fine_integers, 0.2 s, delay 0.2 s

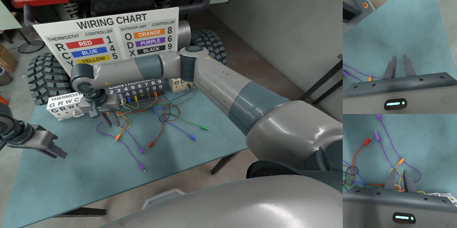R 519 116 87, 0 0 -100, 18 98 0, 25. L 448 336 79, 0 0 -100, 37 93 0, 25. Base. Camera 124 -20 633, 55 -19 -82, -32 -95 0
51883,11550,8676,2851,31244,-30,2464,44795,33592,7888,-5921,-30846,-3,2463,0,0,0

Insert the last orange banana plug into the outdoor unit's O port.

49481,11756,7967,11275,29284,-46,2464,44804,33581,7891,-5921,-30849,-9,2463,16,1,1
